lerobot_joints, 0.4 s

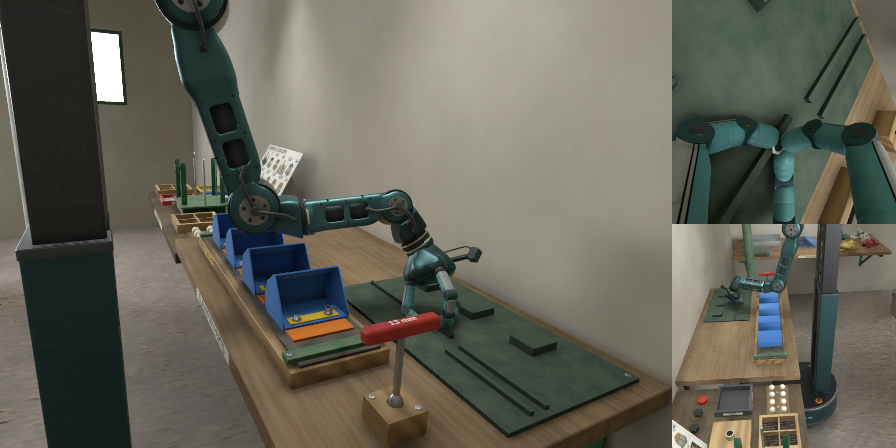R joints 16 9 87 -17 -61 137, 449 -243 871, -16 -66 -73, -93 -15 34, 8, tips 0 -14 136, 6 3 135, -14 8 136. Torso joints 767. Base. Camera -74 -758 1242, 47 84 -26, 88 -48 4
{"j1.pos": 16.5, "j2.pos": 9.5, "j3.pos": 86.7, "j4.pos": -17.0, "j5.pos": -61.1, "j6.pos": 137.3, "grip.pos": 5, "thumb_x.pos": 0.0, "thumb_y.pos": -14.2, "thumb_z.pos": 136.1, "index_x.pos": 5.6, "index_y.pos": 3.2, "index_z.pos": 135.3, "middle_x.pos": -14.0, "middle_y.pos": 8.1, "middle_z.pos": 136.1, "t1.pos": 766.9, "forward.pos": 0.0, "left.pos": 0.0, "turn_left.pos": 0.0}

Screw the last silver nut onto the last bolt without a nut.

{"j1.pos": 16.5, "j2.pos": 9.5, "j3.pos": 88.1, "j4.pos": -16.8, "j5.pos": -62.4, "j6.pos": 136.8, "grip.pos": 0, "thumb_x.pos": 0.0, "thumb_y.pos": -11.7, "thumb_z.pos": 134.9, "index_x.pos": 3.4, "index_y.pos": 2.1, "index_z.pos": 133.0, "middle_x.pos": -10.1, "middle_y.pos": 5.9, "middle_z.pos": 133.9, "t1.pos": 766.9, "forward.pos": 0.0, "left.pos": 0.0, "turn_left.pos": 0.0}
